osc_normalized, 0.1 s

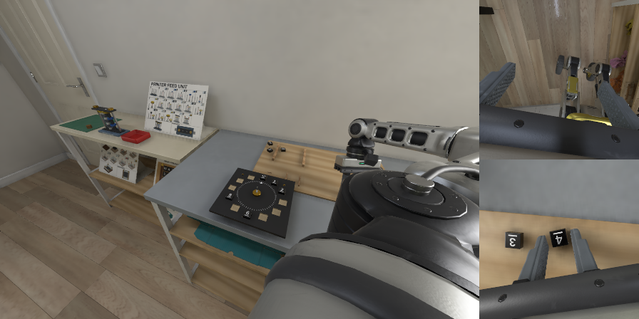R 69 -595 33, -21 27 -94, 80 60 0, 31. L 360 280 317, 0 0 -100, 0 -100 0, 110. Base. Head -49 34. Camera 98 -66 425, 54 -62 -57, -75 -66 0

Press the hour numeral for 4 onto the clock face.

[-0.001, -0.005, -0.001, 0.000, 0.000, 0.000, 0.44, 0.000, 0.000, 0.000, 0.000, 0.000, 0.000, -1.00, 0.000, 0.000, 0.000, 0.000, 0.000]
